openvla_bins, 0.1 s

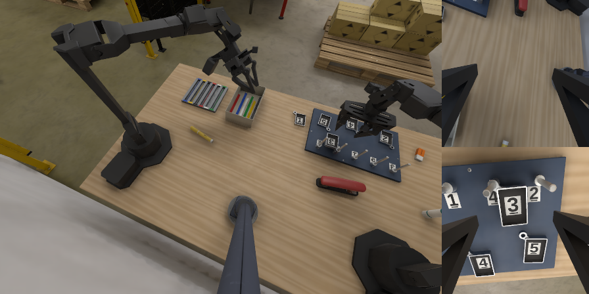R 450 -57 615, -4 45 89, -92 -37 15, 66. L 100 -188 536, 53 76 37, -32 58 -75, 66. Camera 1449, 0 -46 -89

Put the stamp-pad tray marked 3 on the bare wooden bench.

129 129 134 125 129 127 255 128 128 128 128 128 128 255
